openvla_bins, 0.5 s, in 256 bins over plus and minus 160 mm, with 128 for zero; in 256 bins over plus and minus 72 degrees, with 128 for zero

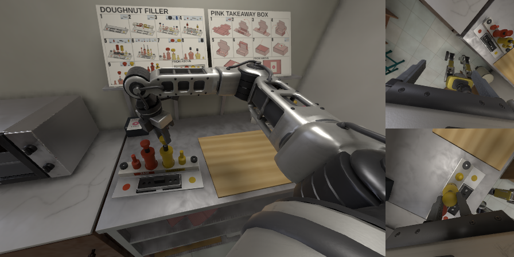R -103 34 459, 13 69 71, 78 36 -50, 32. L -335 2 27, 0 81 59, 79 -36 49, 110. Base. Head -38 36. Camera 486, 0 -81 -59

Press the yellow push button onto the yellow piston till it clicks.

128 139 136 128 128 128 0 128 128 128 128 128 128 255 128 128 128 128 128
